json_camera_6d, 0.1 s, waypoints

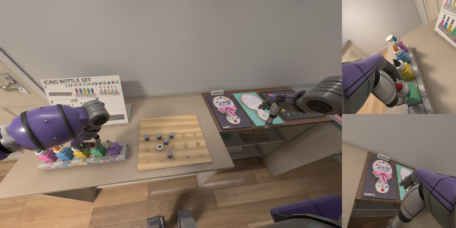R 394 10 482, 0 66 75, 34 -70 63, 96, tips 15 -12 123, 21 106 124, 4 106 125, -13 107 122. L -360 143 524, 0 67 75, 94 -25 22, 27, tips 15 -24 124, 23 -67 125, 7 -66 125, -10 -41 63. Base. Camera 1429, 0 -66 -75
{"right": {"position": [0.394, 0.010, 0.482], "rotation": [-0.940, -0.256, 0.224, 0.340, -0.702, 0.626], "gripper": 0.096, "thumb": [0.015, -0.012, 0.123], "index": [0.021, 0.106, 0.124], "middle": [0.004, 0.106, 0.125], "ring": [-0.013, 0.107, 0.122]}, "left": {"position": [-0.360, 0.143, 0.524], "rotation": [-0.336, -0.702, 0.628, 0.942, -0.253, 0.221], "gripper": 0.027, "thumb": [0.015, -0.024, 0.124], "index": [0.023, -0.067, 0.125], "middle": [0.007, -0.066, 0.125], "ring": [-0.010, -0.041, 0.063]}, "base": [0.000, 0.000, 0.000]}

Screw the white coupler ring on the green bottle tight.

{"right": {"position": [0.394, 0.009, 0.481], "rotation": [-0.940, -0.257, 0.223, 0.340, -0.704, 0.623], "gripper": 0.096, "thumb": [0.015, -0.012, 0.123], "index": [0.021, 0.106, 0.124], "middle": [0.004, 0.106, 0.125], "ring": [-0.013, 0.107, 0.122]}, "left": {"position": [-0.361, 0.143, 0.524], "rotation": [-0.063, -0.744, 0.666, 0.998, -0.049, 0.040], "gripper": 0.013, "thumb": [0.016, -0.034, 0.122], "index": [0.023, -0.062, 0.124], "middle": [0.006, -0.061, 0.124], "ring": [-0.010, -0.041, 0.061]}, "base": [0.000, -0.001, 0.001]}
